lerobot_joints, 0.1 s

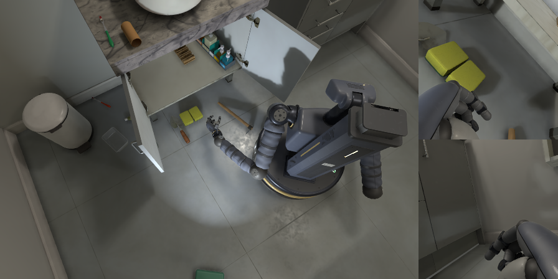R joints -56 23 25 139 31 -2 52, 357 -313 284, 74 49 -45, 67 -58 47, 22, tips 14 22 124, 15 73 125, 6 44 74, -10 40 66, -21 39 59. L joints -55 1 55 107 107 -28 21, 157 554 137, 92 -20 -34, -9 -94 31, 23, tips 15 -20 125, 15 -73 125, 6 -43 74, -10 -41 66, -22 -39 60. Torso joints 23. Base. Camera -523 470 1621, 33 6 -94, 22 -98 1
{"right_j1.pos": -55.7, "right_j2.pos": 23.3, "right_j3.pos": 24.8, "right_j4.pos": 139.5, "right_j5.pos": 31.2, "right_j6.pos": -2.5, "right_j7.pos": 51.5, "right_grip.pos": 22, "right_thumb_x.pos": 14.5, "right_thumb_y.pos": 21.7, "right_thumb_z.pos": 124.3, "right_index_x.pos": 15.2, "right_index_y.pos": 72.8, "right_index_z.pos": 125.4, "right_middle_x.pos": 6.0, "right_middle_y.pos": 43.6, "right_middle_z.pos": 74.2, "right_ring_x.pos": -9.7, "right_ring_y.pos": 40.3, "right_ring_z.pos": 65.9, "right_little_x.pos": -21.0, "right_little_y.pos": 39.4, "right_little_z.pos": 59.3, "left_j1.pos": -55.4, "left_j2.pos": 0.5, "left_j3.pos": 54.9, "left_j4.pos": 106.7, "left_j5.pos": 106.6, "left_j6.pos": -27.5, "left_j7.pos": 20.6, "left_grip.pos": 24, "left_thumb_x.pos": 15.0, "left_thumb_y.pos": -20.1, "left_thumb_z.pos": 124.6, "left_index_x.pos": 14.9, "left_index_y.pos": -73.5, "left_index_z.pos": 125.0, "left_middle_x.pos": 6.2, "left_middle_y.pos": -43.3, "left_middle_z.pos": 74.3, "left_ring_x.pos": -9.8, "left_ring_y.pos": -40.5, "left_ring_z.pos": 66.3, "left_little_x.pos": -21.6, "left_little_y.pos": -39.5, "left_little_z.pos": 59.9, "t1.pos": 22.8, "forward.pos": 0.0, "left.pos": 0.0, "turn_left.pos": 0.0}

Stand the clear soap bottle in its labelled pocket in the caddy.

{"right_j1.pos": -55.7, "right_j2.pos": 23.3, "right_j3.pos": 24.8, "right_j4.pos": 139.5, "right_j5.pos": 31.2, "right_j6.pos": -2.5, "right_j7.pos": 51.5, "right_grip.pos": 22, "right_thumb_x.pos": 14.6, "right_thumb_y.pos": 21.5, "right_thumb_z.pos": 124.4, "right_index_x.pos": 15.1, "right_index_y.pos": 72.4, "right_index_z.pos": 125.4, "right_middle_x.pos": 5.9, "right_middle_y.pos": 43.1, "right_middle_z.pos": 73.8, "right_ring_x.pos": -9.7, "right_ring_y.pos": 40.3, "right_ring_z.pos": 65.5, "right_little_x.pos": -20.8, "right_little_y.pos": 39.4, "right_little_z.pos": 59.3, "left_j1.pos": -57.7, "left_j2.pos": -1.1, "left_j3.pos": 56.4, "left_j4.pos": 107.1, "left_j5.pos": 103.8, "left_j6.pos": -20.9, "left_j7.pos": 25.9, "left_grip.pos": 25, "left_thumb_x.pos": 14.5, "left_thumb_y.pos": -19.6, "left_thumb_z.pos": 123.8, "left_index_x.pos": 14.8, "left_index_y.pos": -73.5, "left_index_z.pos": 125.0, "left_middle_x.pos": 6.1, "left_middle_y.pos": -43.2, "left_middle_z.pos": 73.6, "left_ring_x.pos": -9.8, "left_ring_y.pos": -40.5, "left_ring_z.pos": 66.3, "left_little_x.pos": -21.4, "left_little_y.pos": -39.5, "left_little_z.pos": 60.0, "t1.pos": 22.7, "forward.pos": 0.2, "left.pos": 0.0, "turn_left.pos": 0.0}
